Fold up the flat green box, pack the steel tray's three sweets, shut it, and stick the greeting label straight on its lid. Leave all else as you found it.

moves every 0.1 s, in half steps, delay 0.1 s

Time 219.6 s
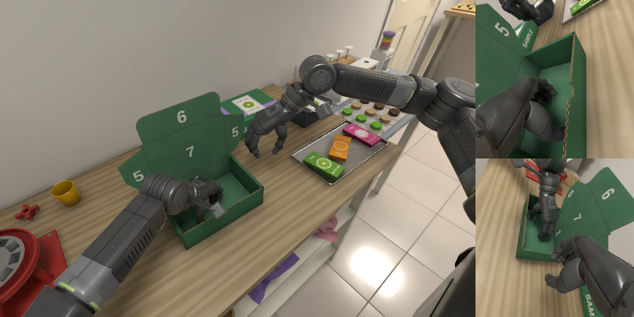C545 R516608371500600500401500485031t515526624i521572625m504573625r488573622l473575610e615576369 L477638345500600500459500409068t515496624i521411625m504413624r487412622l473410609e439584251

Rt500472501i500526500m500521502r500515501l499511499
Rt500468498i500526498m500524501r500523502l500518498
Rt500476497i500515498m500522500r500522500l500523494
Ri500508498m500514498r500516498l501516494
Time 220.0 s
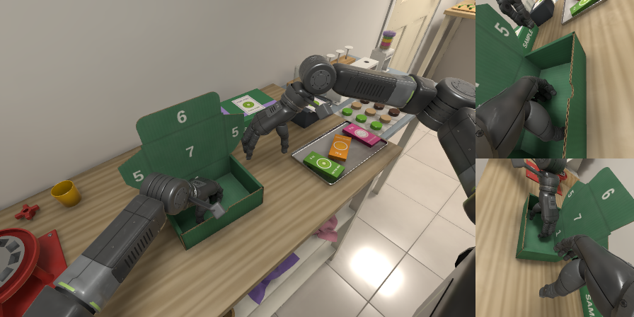C545 R516608370500600500401500484080t515500626i521598626m504592627r488588624l472586609e615576369 L477638345500600501459500409069t515496624i520411625m504413624r487412622l473410609e439584251

Rr500511498l500510495
Rl500504498
R499500502497502500500t500502501i499497501m500498500r500498499
R503500505492514501500t500508501i499491501m500492500r500490500l500496503
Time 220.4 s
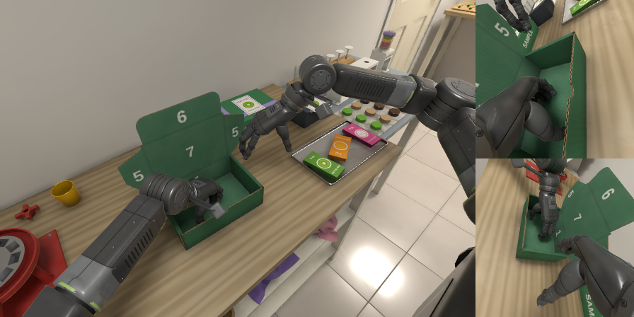C545 R516608370500600500401500484096t515488623i521606624m504606625r488606622l472603603e615576369 L477638345500600501459500409069t515496624i520411625m504413624r487412622l473410609e439584251

R508498509485526506500t500511501i500488501m500488500r500489500l500492504e525498495
R512498510481532508500t500513501i500488500m500488500r500488500 Lt500498501
R512498510479534506500i500496500m500495500r500496500l500496502
R512500510479534506500i500496500m500495500r500496500l500497501
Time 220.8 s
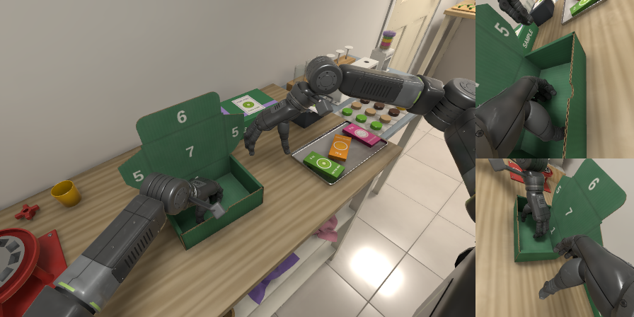C545 R518608372496600491400496499080t515499626i521593626m504594625r488594622l473594607e619576368 L477638345500600501459500409069t515496624i520411625m504413624r487412622l473410609e439584251

R510498510479534506500t500502498i500497500m500496500r500498500 Lm500498501
R511498509479534506500t500503501i500493500m500495500r500497500l500498501
R511498509480534509500t500499500i500499500m500498500 Lt500496500
R512500510481534508500t500505500i500499500m500499500 Lm500499501
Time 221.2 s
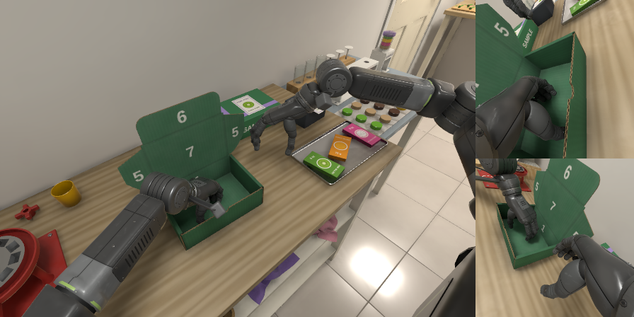C545 R520608373486596477404493527067t515505625i521586626m504588625r488589622l472591608e625578366 L477638345499600500459500409068t515496625i520412625m504414625r487412622l473410609e439584251

R511500509479534506500t501515499i500495500m500497500 Li501502501
R511500509479534506500t500499499i500501500m500501500
R511500509479534506500t500495500m500501500 Lt500497500i501501500
R510500510481534508500t500492500
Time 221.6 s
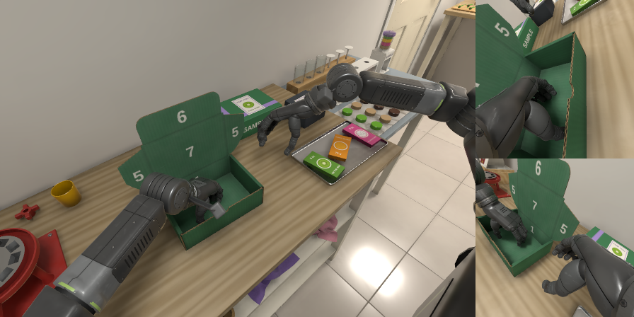C545 R523608375474591468414493551061t515511625i521585626m504587625r488589622l473591609e631579364 L477638345500600501459500409068t515496624i521411625m504414625r487412622l473410609e439584251

R507500514480534509500 Lm500498500
R502500517481534510500e518498491
R495500522483534512500e514498493 Lm500498501
R487498528484534516500e505500497 L498528493t500498500
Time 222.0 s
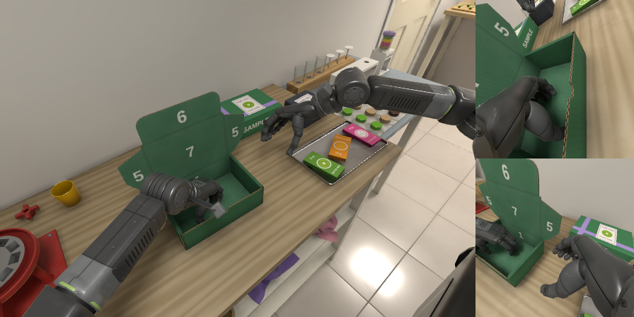C545 R524608377462585464427496568067t515506625i521588626m504588625r488589622l473591609e636579362 L477638345499600500459500409069t515496624i521411625m504413624r487412622l473410609e439584251

R483502533486534517500
R477502541488534518500
R470502545489532520500
R463502548491532521500
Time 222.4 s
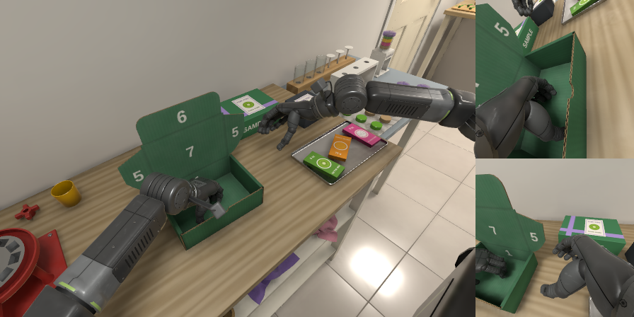C545 R519607385442575468448497585067t515506625i521588626m504588625r488589622l473591609e637580362 L477638345499600500459500409069t515496624i521411625m504414624r487412622l473410609e439584251

R463504548492534522500
R463502548492534522500
R463502548491534521500
R463502548491534521500
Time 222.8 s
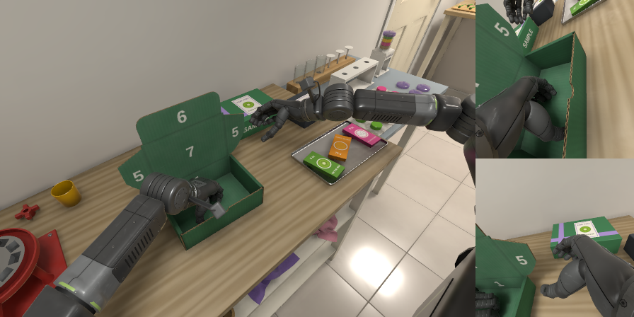C545 R512608396425563479470496595067t515506625i521588626m504588625r488589622l473591609e632583364 L477638345499600500459500409069t515496624i521411625m504414624r487412622l473410609e439584251

R463504548492534522500
R463504548492534522500
R464502543492532519500e458530510
R477500528494522513500e471516507
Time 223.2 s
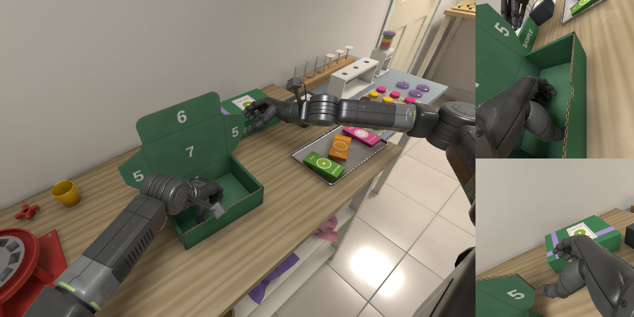C545 R505608405415552492490499599067t515506625i521588626m504588625r488589622l473591609e625589366 L477638345499600500459500409069t515496624i521411625m504414624r487412622l473410609e439584251

hold
hold
R498498499
hold
hold
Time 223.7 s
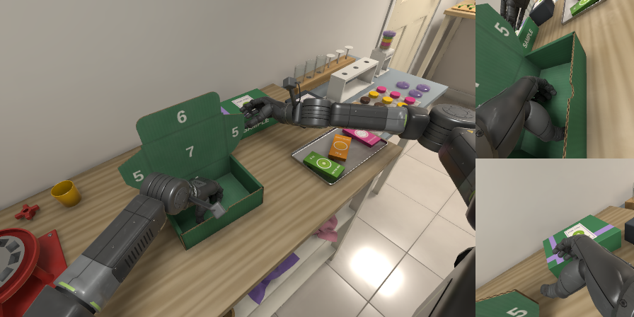C545 R502608408411546499500501600067t515506625i521588626m504588625r488589622l473591609e621591367 L477638345500600501459500409069t515496624i521411625m505414624r487412622l473410609e439584251

hold
R496500499
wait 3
R495500481t500501500i500498500m500497500r500498500l500497501
R491500461t500504500i500496500m500495500r500496500l500495501
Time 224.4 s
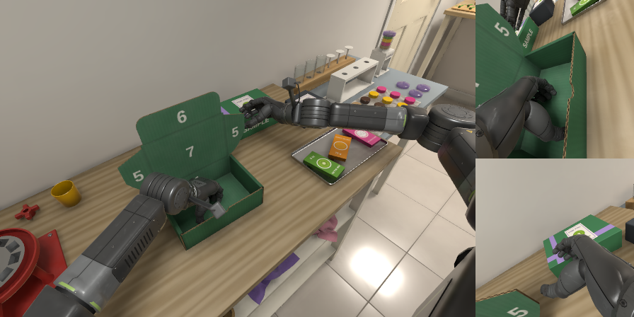C545 R502608408411547499500501600067t515506625i521588626m504588625r488589622l473591609e621591367 L477638345500600500459500409069t515496624i521411625m505414624r487412622l473410609e439584251

R495498452r500495500
R503498453501498498500i500496500m500495500r500495500l500497500
R500500440500486500500t501503500i500496500m500495500r500495500l500497499
R487500427500472500500t501503500i500496500m500495500r500495500
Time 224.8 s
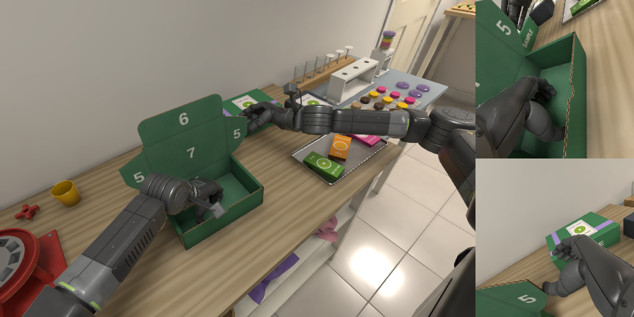C545 R502608402412547500500501600058t514511625i521584626m504584625r488584622l473586610e622592366 L477638345500600500459500409069t515496624i521412625m505414624r487412622l473410609e439584251

R472500420500464500500t502504500i500495500m500495500r500495500l500496500e506488499
R460500423500462500500t502504500i500495500m500495500r500495500l500495500
R448500437500460500500t501503500i500495500m500495500r500495500l500494500
R445502450498460499500t501503500i500494500m500495500r500495500
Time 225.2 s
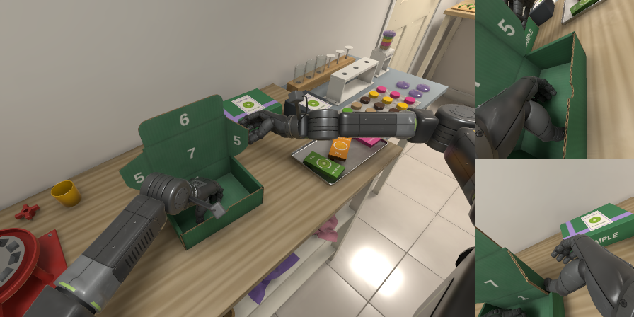C545 R499608385414547480478500598042t514520624i521578626m504576625r488578622l473580609e624591366 L477638345500600501459500409069t515496624i521412625m504414624r487412622l473410609e439584251

R447500467500464500500t501502501i500494500m500495500r500495500l500495500
R453500479500470500500i500494500m500495500r500495500l500495500
R462500489500482500500t501503500i500494500m500499500r500495500l500495500
R468498495i500494500r500499500l500495500
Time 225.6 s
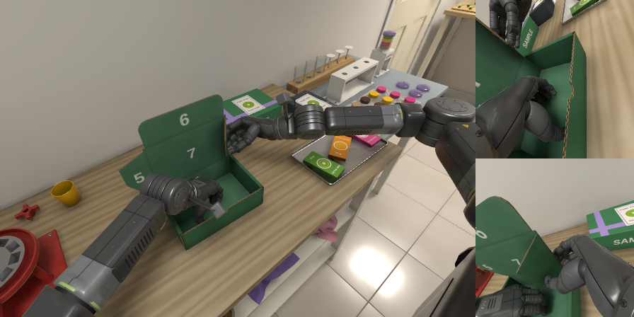C545 R489608377422547459454501589032t514524625i521571626m504571626r488572622l473574609e616587368 L477638345500600501459500409069t515496624i521412625m504414624r487412622l473410609e439584251

R474500497t502500500i500494500l500495500
R476500498i500494500l500495500
R479500501i500493500l500495500e482496503
R482500503i500493500l500495500
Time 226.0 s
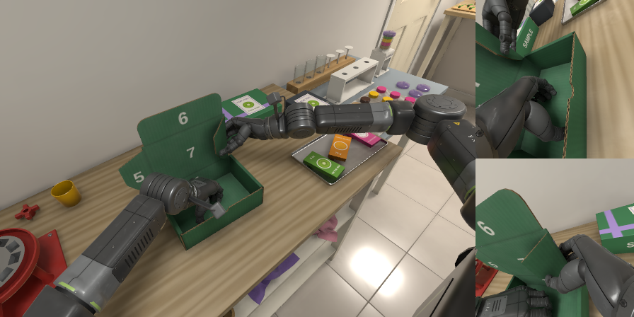C545 R484608376423547456451501587028t514525624i521564626m504571625r488571622l472568609e611586369 L477638345500600501459500409069t515496624i521411625m504414624r487412622l473410609e439584251

R486500504t501500500i500493500l500495500
R489500501i500492499l500495500
R492498501t501502500i500496499m500499500r500499500
R493498499t501510498i500496498m500498499
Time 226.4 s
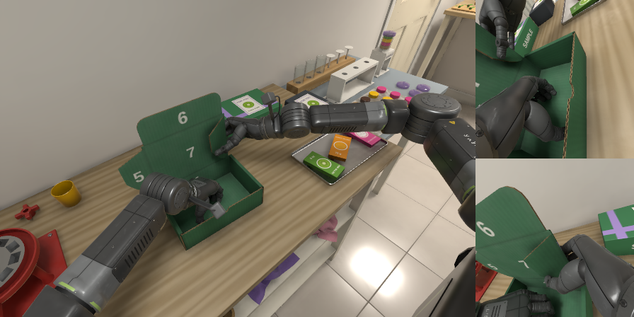C545 R481608377423547457451501587025t514523625i521556626m504571625r488571622l472561609e608585370 L477638345500600501459500409069t515496624i521411625m504414624r487412622l473410609e439584251

Rt502517496i500495497m500496499r500498499
Rt502519495i500493497m500496499r500497499
Rt502513496i499492497
Rt501504499i499493498m500498500r500499500l500499500
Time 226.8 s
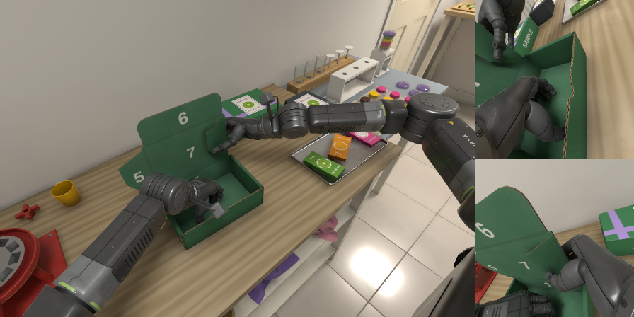C545 R481608376423547456451501587012t515533623i521553625m504568625r488569621l472559609e608585370 L477638345500600501459500409069t515496624i521411625m505414624r487412622l473410609e439584251

Rt500499501i500495499m500500501
Rl500499500
Rt501503500i500495499m500499500l500498500
R498500499t501505499l500498500
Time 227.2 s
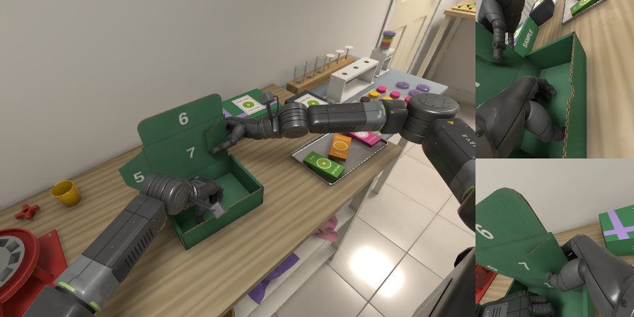C545 R481608377423547457451501587013t515531623i521552625m504567625r488568621l472559609e608585370 L477638345500600501459500409069t515496624i521411625m505414624r487412622l473410609e439584251

Rt501507498i499494498m500498499l500498500
Rt501509497i499493497m500498499
Rt501511497i499492497
Rt501513496i499491496m500498499r500499500l501499500
Rt502516495i499489496m500498500l501498500
hold
Ri500488496m500498500r500499500
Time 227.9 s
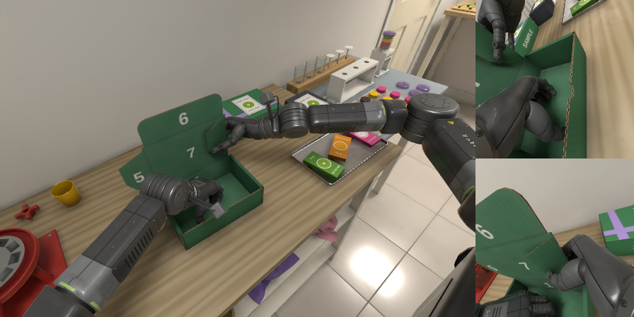C545 R481608377423547457451501587009t514533623i520552625m504563624r488567621l472557610e608585370 L477638345500600501459500409069t515496624i521411625m505414624r487412622l473410609e439584251

Rt502517495i500486495m500498500l501497499
Rt502519493i500485494m500497499r500498500
Rt503522492i499484493
Rt503523491i497484492m500498499r500498500
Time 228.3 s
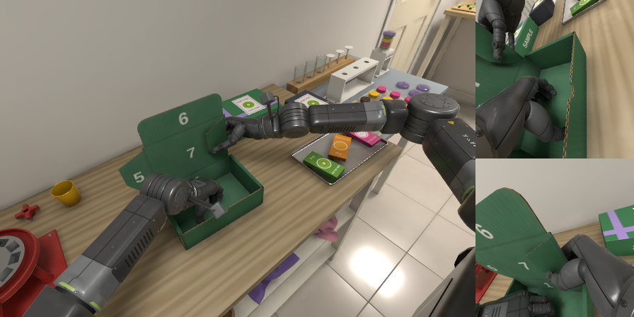C545 R481608377423547457451501587008t515533624i524551626m505560623r488565621l473556609e608585370 L477638345500600501459500409069t515496624i521412625m505414624r487412622l473410609e439584251

Ri494485493r500498500
Rt501525490
Rr500498500
R497496497t500514496i494491496r500499500l499499500
R501496496t500501500i499499500r500501500l500499500
R508496494t500499500i501500500m500501500r500502500l500501500
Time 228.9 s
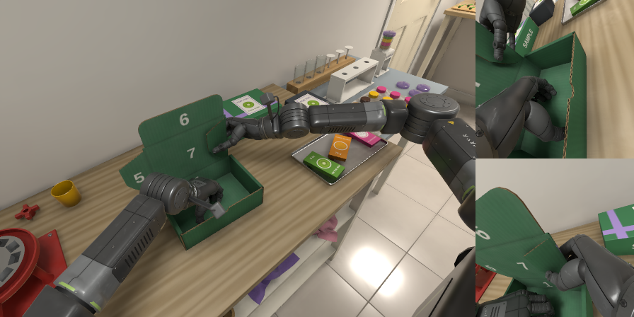C545 R481608377423547457451501587007t517532624i527550625m505559623r488562621l474556609e608585370 L477638345500600501459500409069t515496624i521412625m505414624r487412622l473410609e439584251

R518496491t500498500i501501499m500502500r500503500l500501500
R529498493t500498499i503504500m500503500r500503500l500502500
R541498500t501498499i501503499m500504500r500504500l499502500
R550500508t500494500i499514499m500510502r500508500l499509499
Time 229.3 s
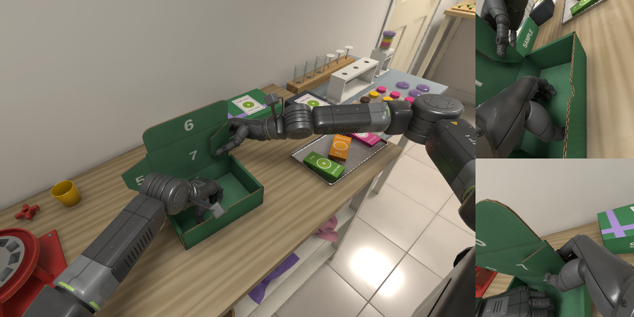C545 R484608375423547457451500587013t516528624i528551626m505561623r488565621l475561610e611586369 L477638345500600500459500409069t515496624i521411625m505414624r487412622l473410609e439584251

R556500517t500488500i494524496m500515502r500512500l498514498
R564496527t499481500i492530496m500517502r500517500l498520499 L499508492
R576490534t499482500i489530494m500521500r500518500l499519500e568472481 L498464493
R579484521504496495500t499490500i493518498l500512500 L496420489496494499500
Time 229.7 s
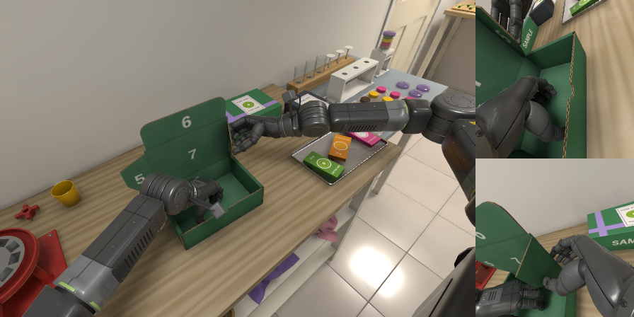C545 R495608379423547457451501587045t516516624i525577624m504576625r488578621l473577609e622584367 L477638345500600500459500409069t515495624i521411625m504413624r487412622l473410609e439584251

R565484484513486487500t500497500i499502502m500507500r500505500 L491388480500484500500t500501500
R551492451518480478500t500501500i501493504m500499500r500499500l500501500 L482394465501474498500t500501500i500499500e488440461
R541494438522476474500i502493503m500496500r500497500 L469408459502466494500
R537496440522476474500i501496501 L458430457502464488500
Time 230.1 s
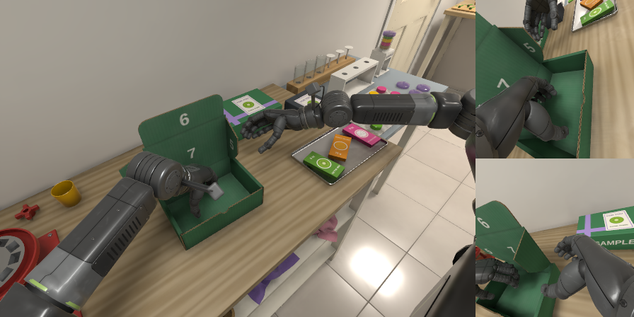C545 R509606378430555455445499584068t515507624i520590624m504589625r488590621l473589609e633579363 L475620342500600499468499405068t515495624i521412625m504412625r487412622l473410609e437574247

R538498441522476474500 L449454458501464483500
R534498443520476475500 L444474461502468478500
R526496444522476477500 L442488463503470474500
R510498446523476478500e485478506 L442496463504472473500
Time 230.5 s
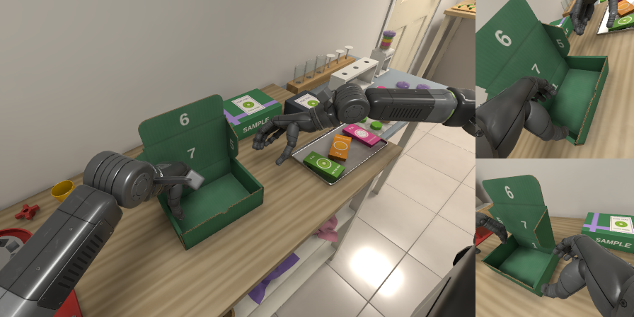C545 R518606366449573455432498573064t515507624i521587625m504587625r488587621l473589609e637577361 L466609334511599502493503400068t515495624i521411625m504412625r487412622l473410609e434571234

R495500449525476479500 L440496463504470473500
R478500454527476480500 L440498463503472471500
R465502458525476482500 L440498463503472471500e496514442
R454500462527476483500e424472523 L441498464504472473500e499510445
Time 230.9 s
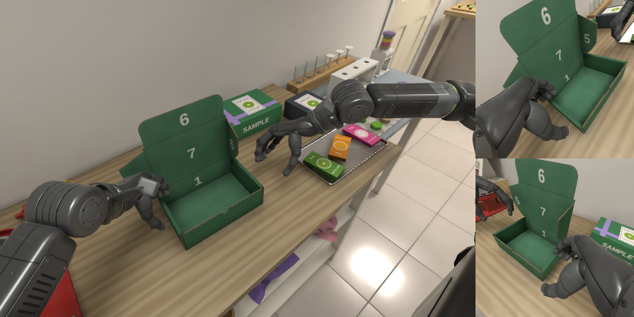C545 R518607356468587462420497560064t515507624i521587625m504587625r488587621l473589609e632572363 L455608327529595509514505401068t515495624i521411625m504412625r487412622l473410609e432575221

R451502462528476484500e421468520 L441496467505470475500
R449500461530476486500e418464515 L445494473506470474500
R449504461529476487500 L449498484508470475500
R448502462529476487500 L453498497509470476500
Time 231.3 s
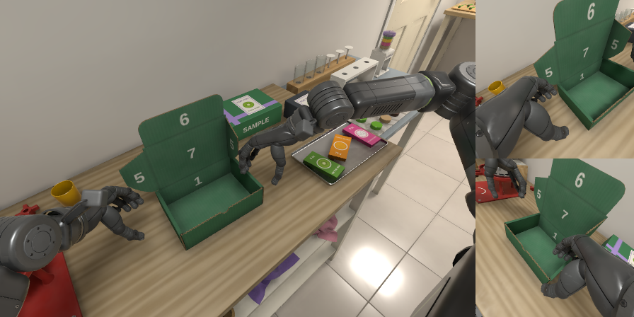C545 R509608349484596476411497545064t515507624i521587625m504587625r488587621l473589609e616566367 L443608321544588519535503406068t515495624i521411625m504412625r487412622l473410609e432577211

R448508465527476486500 L455500510512468479500
R445512478526474488500 L461500522514468480500
R441522496522470489500 L465500533514468483500
R435534519515466491500 L470502543516468484500
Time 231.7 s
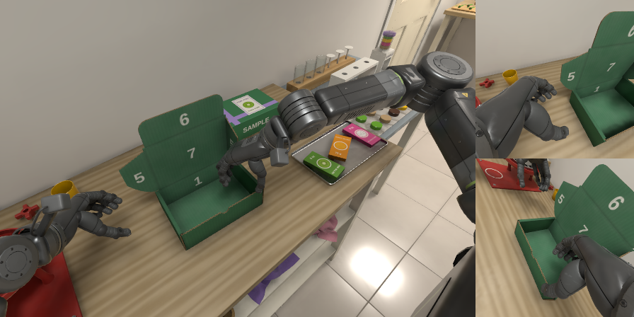C545 R500609344496599491405498530064t515507624i521586625m504587625r488587621l473589609e598561368 L434607322551579534553503415068t515495624i521411625m504412625r487412622l473410609e432580207

R433548543507466495500e439530499 L471502548517466486500
R445566548501470498500e453540500 L471500548517466486500
R468586533500482500500 L473500548517468486500
R489594514500492503500 L473500548517468486500
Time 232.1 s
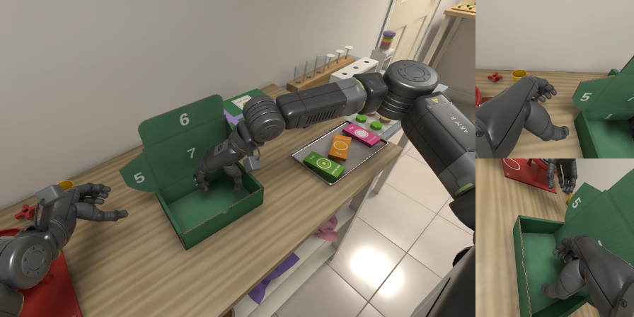C545 R485619350502600500400502505064t515507624i521587625m504587625r488587621l473589609e585566368 L426608333548567557573504432068t515495624i521411625m504412625r487412622l473410609e432581211

R499582504500498503500 L472500547518466484500e499508533
R504560501 L473500548518466484500
R504538498 L472500550518466484500
R504526498 L477500541513472487500
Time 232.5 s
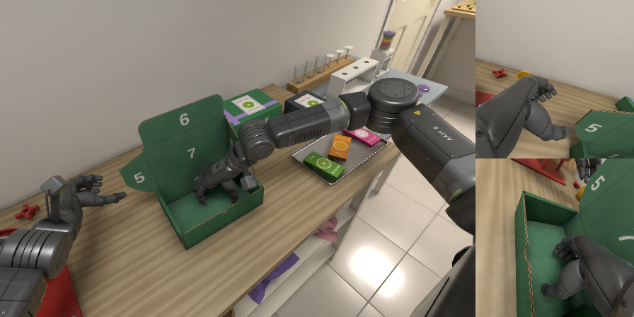C545 R483635352502600500400502501064t515507624i521587625m504587625r488587621l473589609e583575368 L421608342541555572586503449068t515495624i521411625m504412625r487412622l473410609e432583217

R506526499 L486500520506484492500
R506530499 L496498505503494497500
Ri501501501m499501501
L500500503
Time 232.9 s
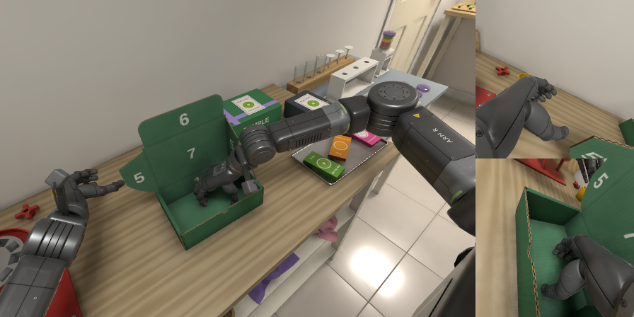C545 R483638352500600500400500502063t515507624i521585625m504585624r488587621l473589609e583577368 L416608349533547582593500463068t515495624i521411625m504412625r487412622l473410609e432588222

Ri501502501m499502502
Rm500503502
Ri501503501
hold
Rt500502501i501504500m499504501 L500498503
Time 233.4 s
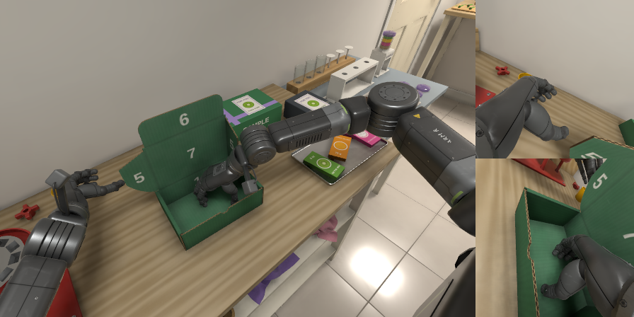C545 R482638352499600500400499502063t515506624i521584625m504584625r488587621l473589609e583577368 L417608349533546582593500463068t515495624i521411625m504412625r487412622l473410609e432588223

Ri501505500m499505501 L501498506
hold
Rt501502501
Ri501505500m499505501
R506532499t501502500
Rt501500500i501503500m500503501 L502500501t500497500i500503500m500502500r500501500l500501500
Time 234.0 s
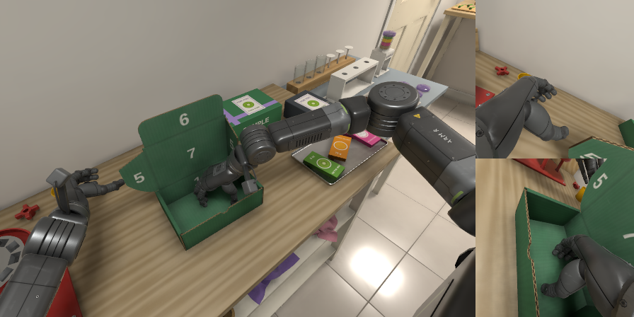C545 R483637352500600500400500502063t515507625i521585626m504585625r488587621l473589609e583577368 L417608349533546582593500463068t515495624i521411625m504412625r487412622l473410609e432588223

Rt500504500i500499500m500501500 L517500498t500494500i500506500m500505500r500504500l500504500
Rt501509500i500496500m500499500 L536500494i500506500l500503500
Rt500508500i500497500 L544500484t500495500i500506500m500505500r500504500l499500499
Rt500506500i500498500 L543500479500502500500t500495500i500506500m500505500r500505500l499497498
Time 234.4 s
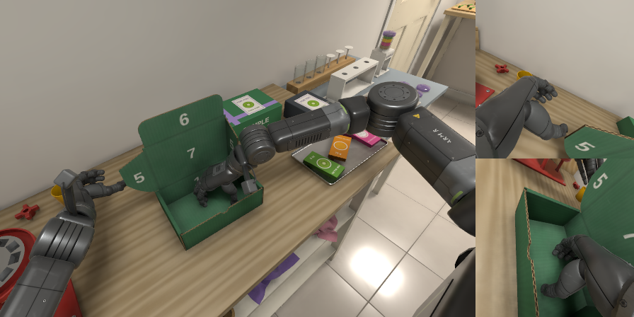C545 R482638352500600500400500502063t515507625i521584626m504584625r488587621l473589609e582577368 L420608349533547582593500463059t515490624i521416625m504416625r487415622l474417611e432589222

Rt500505500i500499500m500501500 L553500479500514500500t501496500i500505500m500505500r500505500l499497498e499494473
Rt500504500i501500500 L570502485500526500500t501497500i500505500m500505500r500505500l499492498e498484477
Rt501504500i500501500 L582502498500536500500t501497501i500505501m500505500r500505500
Rt501504500 L585502510499540502500m500505500r500505500
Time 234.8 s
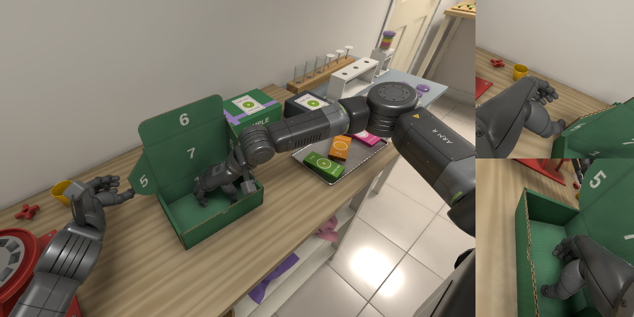C545 R482638352500600500400500502063t514505624i520583625m504584625r488587621l473589609e582577368 L432608343542546578588500453043t514481624i521424625m504422625r487421622l473414610e432588216

Rt501503500 L578500525499540502500t501497500i500505500m500505500r500506500
Ri501501501m500502501 L564498535500538500500t501497500i500507499m500505500r500506500
L549498541500536500500i500507500m500505500r500506499e502492548
L534496538500530500500t502499501i500505500m500505500r500506500
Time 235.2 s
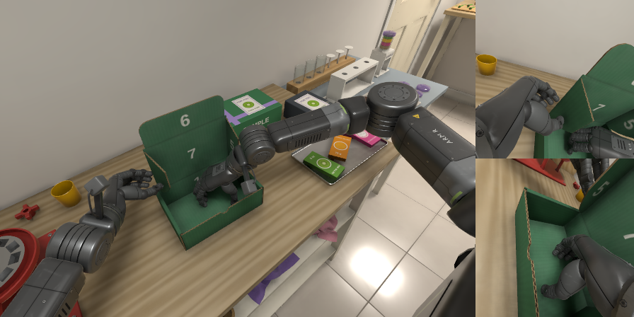C545 R482638352500600500400500502064t515506624i521584625m504584625r488587621l473589609e582577368 L447608347562547563572500430030t513474624i521430625m504429625r487428622l473410609e432583221

L526498532500520500500t502498501i500499500m500501500r500506500
L521498528t502502500i500501499m500501499r500501500
Ri500502500 L515500526500502500500t502495499i500505499m500502499r500502499
L511500522r500502499
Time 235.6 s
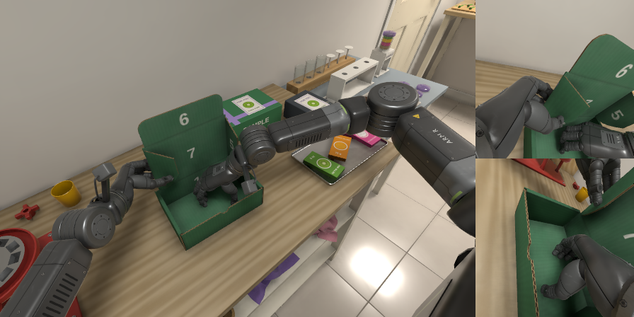C545 R482638352499600500400499502064t515506624i521584625m504584625r488587621l473589609e583577368 L452607353569547556563500422027t514474624i521432625m504431625r487432622l472410609e432586228

L506502518r500501500
L504500517t502496499i499504499m500501500
L503500515t502495499i499504499m500502500r500501500
Rt500502500 L500500513t502495499
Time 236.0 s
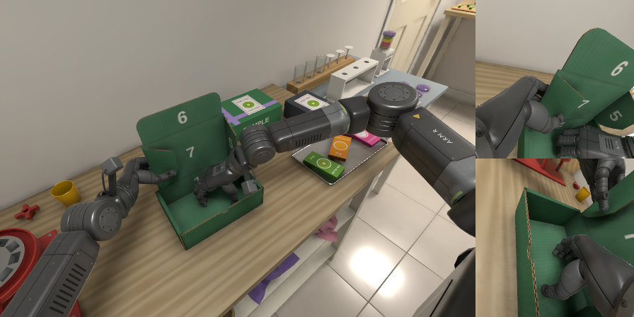C545 R482638352499600500400499502064t515506624i521584625m504585625r488587621l473589609e583577368 L453608356569547556563500422019t514470623i521438625m504433625r487433622l472410609e433586232

L500500510t501494499i500503500m500502500
L501500508t501494499i500503500m500502500r500501500
Lt501493498i500504499m500503499r500501500
Lt501496499m500502500
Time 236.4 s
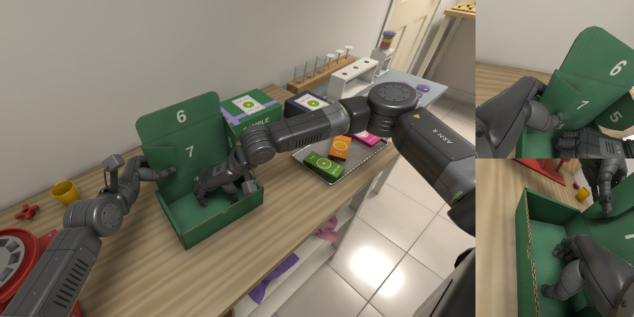C545 R482638352499600500400499502064t515506624i521584625m504585625r488587621l473589609e583577368 L454608358569547556563500422011t514465622i520441624m505436625r487434621l472410609e433586234

Li500503499r500501500
hold
Li500503500m500501500r500501500
hold
Lt501497499i500504499r500501500
Lt501496499m500501500
Lt501495499r500501500
hold
Li500504499m500501500r500501500
hold
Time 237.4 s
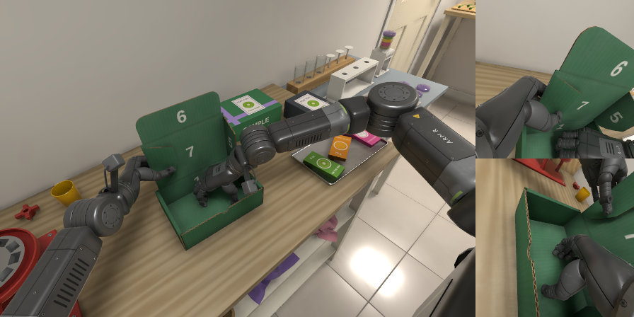C545 R482638352499600500400499502064t515506624i521584625m504585625r488587621l473589609e583577368 L454608358569547556563500422007t514463623i521443624m505440624r488437621l472410609e433586234

hold
L498500499t500497499i500503499
L501500493t500499500i500500499
L498500483t500501500i500499500m500499500r500499500l500499500
L496500473t500502500i500498500m500497500r500498500l500498499
L488500464t500502500i500499500m500497500r500497500l500497499e494494466
